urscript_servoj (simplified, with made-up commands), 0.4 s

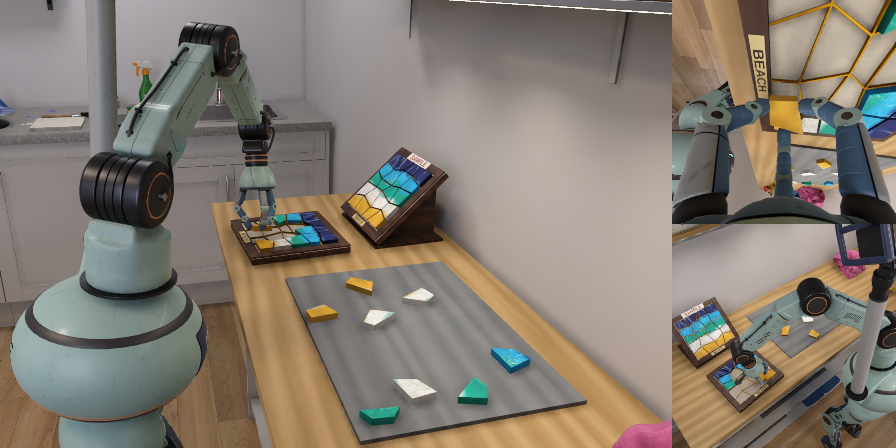R joints -60 49 84 -12 61 90, 277 438 69, -3 -28 -96, 93 -37 8, 37, tips 0 -26 146, 22 14 147, -23 13 146. Torso joints 312. Base. Camera 49 -1074 654, 26 90 -36, 96 -27 1
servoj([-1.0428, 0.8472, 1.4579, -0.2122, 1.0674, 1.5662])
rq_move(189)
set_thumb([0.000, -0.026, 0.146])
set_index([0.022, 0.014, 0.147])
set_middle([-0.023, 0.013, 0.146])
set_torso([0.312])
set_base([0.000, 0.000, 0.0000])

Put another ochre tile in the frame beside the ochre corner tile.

servoj([-1.0406, 0.8755, 1.4634, -0.2214, 1.0231, 1.6132])
rq_move(217)
set_thumb([0.000, -0.023, 0.145])
set_index([0.016, 0.010, 0.145])
set_middle([-0.019, 0.012, 0.145])
set_base([0.000, 0.000, 0.0001])
